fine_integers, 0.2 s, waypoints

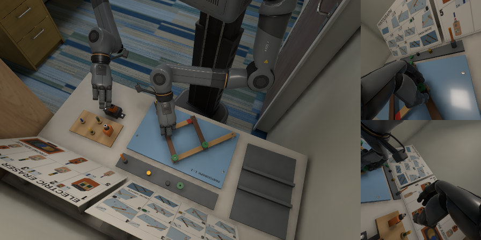R 534 -112 990, 46 11 -88, 58 72 39, 30, tips 17 23 123, 26 70 124, 6 70 124, -13 40 67. L 447 90 878, -1 -1 -100, -66 -75 1, 29, tips 17 -24 123, 26 -70 125, 6 -69 125, -13 -40 67. Base. Camera 749 363 1696, -40 -26 -88, -58 81 3
53388,-11203,99018,9792,25222,3855,3018,1705,2344,12325,2562,6994,12438,560,7030,12414,-1309,4013,6708,44655,9029,87835,29277,-10963,5,2928,1682,-2390,12323,2563,-7019,12505,560,-6918,12456,-1310,-4024,6667,0,0,0

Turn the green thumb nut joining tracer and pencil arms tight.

53410,-11146,98984,9820,25216,3944,3054,1710,2295,12330,2555,7015,12442,560,7050,12420,-1305,4036,6655,44649,9302,87822,29813,-9648,-42,2858,1641,-2313,12326,2561,-6805,12402,560,-6796,12339,-1330,-4022,6678,0,5,10
